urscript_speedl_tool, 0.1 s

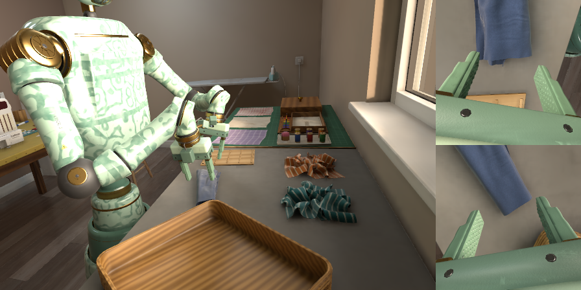R -84 359 771, 13 98 17, 95 -8 -30, 67. L -62 371 984, -22 96 -17, -94 -17 29, 69. Base. Camera 454, -3 33 95, 100 8 0

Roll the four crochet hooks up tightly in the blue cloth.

speedl(in_tool([-0.029, 0.013, 0.009, 0.22, 0.10, 0.05]), a=5) # right
rq_move(101) # right
speedl(in_tool([-0.019, 0.031, -0.003, 0.36, 0.02, 0.09]), a=5) # left
rq_move(91) # left
set_base([0.000, 0.000, 0.00])
